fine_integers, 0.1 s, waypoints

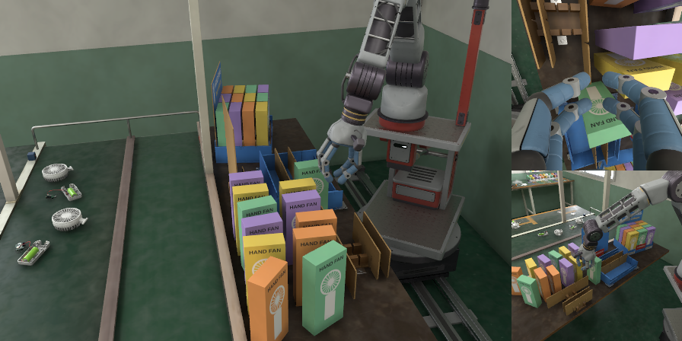R 926 -2 209, 17 -21 -96, 61 -74 27, 14, tips 18 -15 147, 18 15 147, -18 15 147, -18 -14 146. Base. Camera 1988 414 834, -75 -46 -47, -50 86 -4
92589,-175,20923,27071,9770,1341,1373,1841,-1486,14700,1842,1487,14676,-1842,1504,14659,-1842,-1448,14641,0,0,0

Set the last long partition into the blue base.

99633,3669,15011,26602,9586,1636,1368,1841,-1438,14653,1842,1552,14691,-1842,1544,14685,-1842,-1425,14636,23,25,-3
